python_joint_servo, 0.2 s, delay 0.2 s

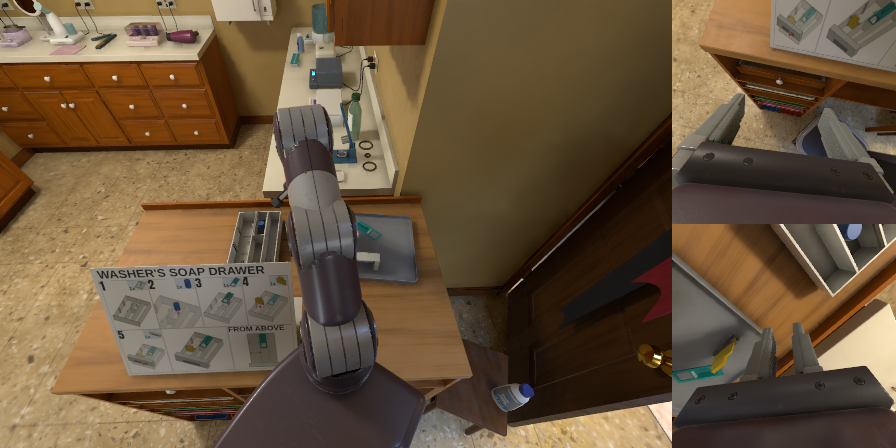R joints 44 45 7 92 6 24 40, 419 -525 101, 18 -12 -98, 98 2 17, 24. L joints 33 2 48 127 101 41 -5, 333 193 136, 47 -45 -75, -77 -63 -10, 94. Torso joints 776. Base. Head -57 51. Camera -16 -65 787, 35 -53 -77, -84 -55 0
right.servo_j([0.772, 0.790, 0.123, 1.611, 0.102, 0.410, 0.699])
right.gripper.move(0.024)
left.servo_j([0.567, 0.034, 0.838, 2.222, 1.756, 0.707, -0.089])
left.gripper.move(0.094)
torso.move(0.776)
base.move(0.000, 0.000, 0.000)
head.move(-0.990, 0.885)

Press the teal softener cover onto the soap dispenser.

right.servo_j([1.010, 0.706, 0.208, 1.680, 0.454, 0.339, -0.390])
left.servo_j([0.566, 0.015, 0.887, 2.189, 1.755, 0.706, -0.086])
torso.move(0.780)
